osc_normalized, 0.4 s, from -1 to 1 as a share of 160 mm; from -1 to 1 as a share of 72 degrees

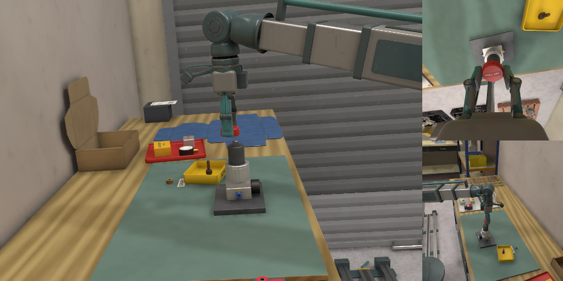R 590 -290 193, 1 0 -100, -16 -99 0, 43. Camera 557 742 447, 7 -96 -26, -100 -5 -8

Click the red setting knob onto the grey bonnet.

[-0.022, 0.003, -0.029, 0.000, 0.000, 0.000, 0.32]
